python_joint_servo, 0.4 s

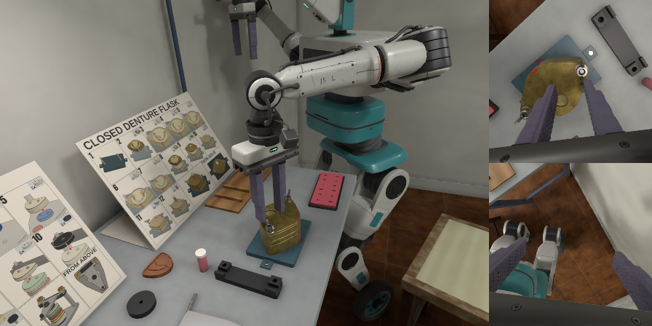R joints 158 48 -114 106 -41 106 -124, 311 -230 335, 0 0 -100, 0 -100 0, 128. L joints 116 45 -123 70 111 -84 118, 552 378 103, 0 1 -100, 98 17 1, 40. Torso joints 318. Base. Camera 785 852 497, -32 -83 -46, -91 41 -9
right.servo_j([2.752, 0.834, -1.985, 1.853, -0.707, 1.858, -2.161])
right.gripper.move(0.128)
left.servo_j([2.031, 0.794, -2.148, 1.220, 1.942, -1.466, 2.060])
left.gripper.move(0.040)
torso.move(0.318)
base.move(0.000, 0.000, 0.000)

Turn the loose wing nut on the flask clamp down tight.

right.servo_j([2.754, 0.832, -1.984, 1.850, -0.706, 1.860, -2.162])
left.servo_j([2.052, 0.876, -2.129, 1.314, 1.904, -1.487, 2.263])
left.gripper.move(0.039)
torso.move(0.317)
